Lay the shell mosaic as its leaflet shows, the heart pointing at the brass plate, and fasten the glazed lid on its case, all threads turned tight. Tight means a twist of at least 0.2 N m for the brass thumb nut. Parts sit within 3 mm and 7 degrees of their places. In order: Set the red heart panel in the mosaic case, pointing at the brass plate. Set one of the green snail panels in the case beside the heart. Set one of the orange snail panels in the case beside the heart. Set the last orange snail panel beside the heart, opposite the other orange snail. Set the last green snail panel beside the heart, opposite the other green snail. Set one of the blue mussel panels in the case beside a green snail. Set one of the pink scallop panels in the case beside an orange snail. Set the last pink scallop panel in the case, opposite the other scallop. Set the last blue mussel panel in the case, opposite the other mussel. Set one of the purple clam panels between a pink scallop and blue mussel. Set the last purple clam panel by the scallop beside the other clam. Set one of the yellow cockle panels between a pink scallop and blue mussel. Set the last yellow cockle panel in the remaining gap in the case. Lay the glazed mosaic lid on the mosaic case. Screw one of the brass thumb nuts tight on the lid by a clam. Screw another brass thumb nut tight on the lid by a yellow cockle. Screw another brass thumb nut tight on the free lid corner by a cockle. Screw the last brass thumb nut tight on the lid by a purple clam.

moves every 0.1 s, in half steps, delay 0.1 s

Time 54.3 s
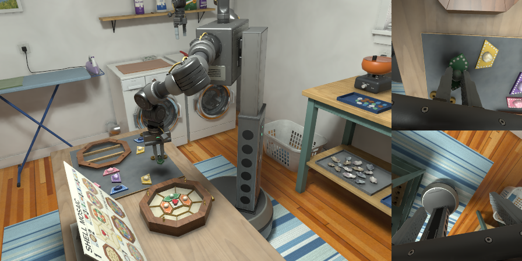C527 R472577753500600500536500593110e532507768 L454664511500600500406500465016e494566480

L539496408500422500500e586494502
L538496406499422498500e575492504
L538496406499422498500e565494504
L538500406500424500500e558498508
L538502406500424500500
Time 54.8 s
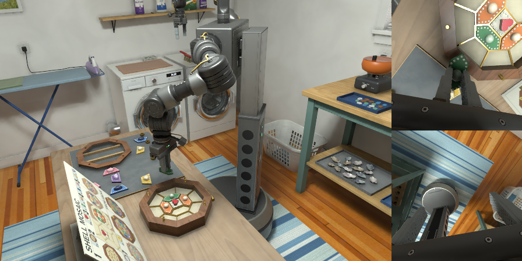C527 R472577753500600500536500593110e532507768 L463663490500600500445500416016e515565480

L538508406498422501500
L537512409497422500500
L537516412499426498500e519514507
L532518419500432500500
L529518430500442500500
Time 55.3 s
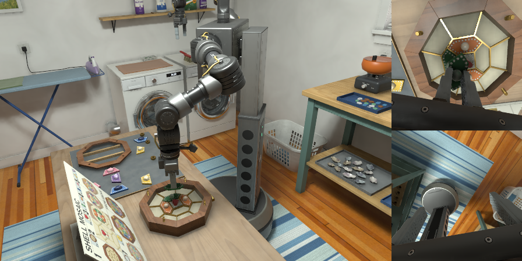C527 R472577753500600500536500593110e532507768 L473665464500600500517500401016e523567481

L524514442497454500500
L517510459497468500500
L512506471498482501500
L505504485500492500500
hold
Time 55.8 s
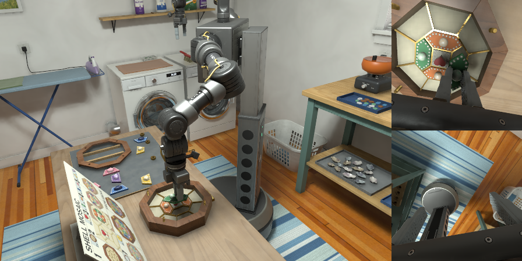C527 R472577753500600500536500593110e532507768 L478667452499600500547500412016e523570481

hold
hold
hold
L501520502
L503538500499500498500
L502550499
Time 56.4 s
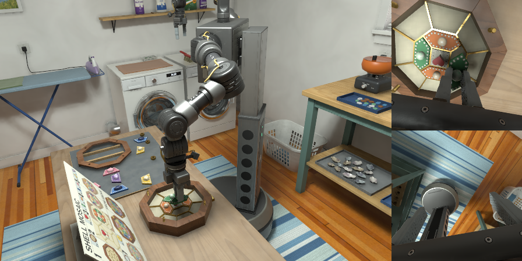C527 R472577753500600500536500593110e532507768 L478668452500600500547500412016e523571481

L499548498
L499538498
L500526500
L501518502
L501514502
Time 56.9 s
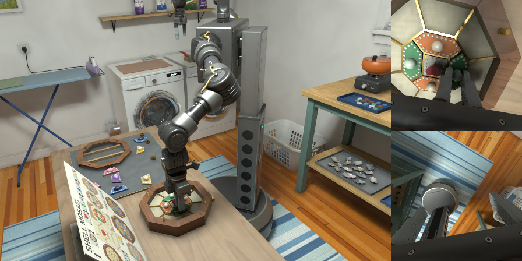C527 R472577753500600500536500593110e532507768 L478679452501600499547499412016e520577481

L502510499
hold
hold
L500502500500498500510
L500502500500498500508
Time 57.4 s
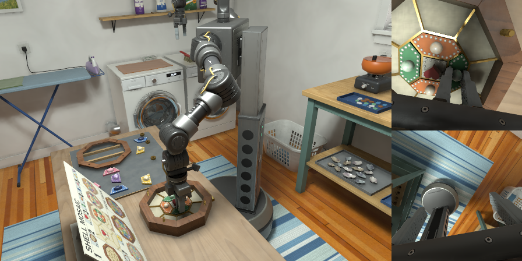C527 R472577753500600500536500593110e532507768 L478680452501600499547499412016e519578481

hold
hold
hold
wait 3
L500482500
L498460501500504500526
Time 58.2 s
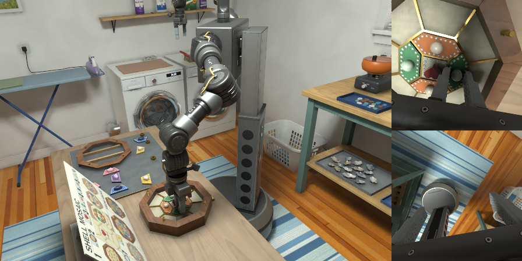C527 R472577753500600500536500593110e532507768 L478680452501600499548499412024e519578481

L495430504500520500500e520452499
L482416510500538500500
L447440528500554500500
L409476548500566500500
L387506559502572499500
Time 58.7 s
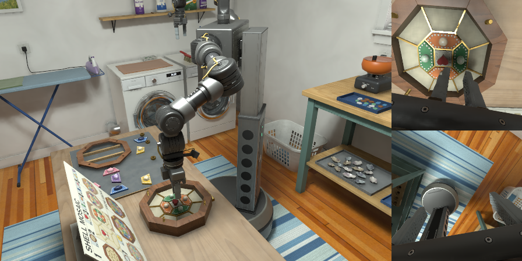C527 R472577753500600500536500593110e532508767 L474664454500600499527499404024e521567480

L384516562502572499500
Re499496498 L384520562502572499500e402504498
L388518560500570500500
L388518560501570502500
L391520561500570500500
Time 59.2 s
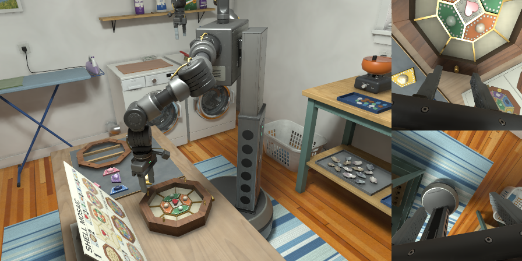C527 R472577753500600500536500593110e532508767 L445667470500600499463499407050e496567480

L393522559500568500500
L397522555500562500500
L415520545501552502500
L432516538501544502500
L453512525500530500500
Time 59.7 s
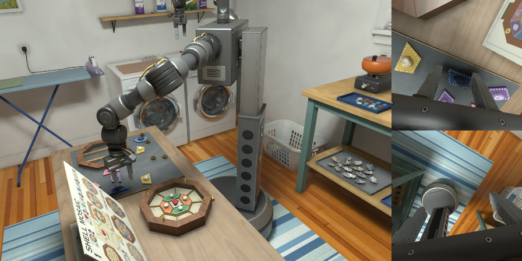C527 R471577753500600500536500593110e532508768 L419672485500600500419500442050e469569486

L468508518500516500500
L485504508
hold
L500502500
hold
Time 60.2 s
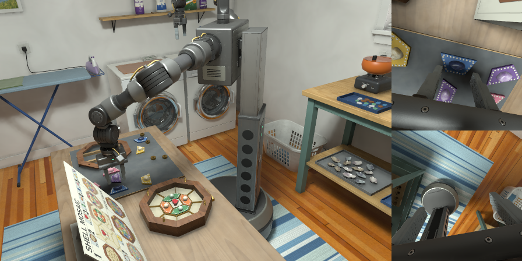C527 R472577753500600500536500593110e532508767 L411673489500600500411500455050e462570489

L500506500
L500516500
L500528500
L499538498
L499542498
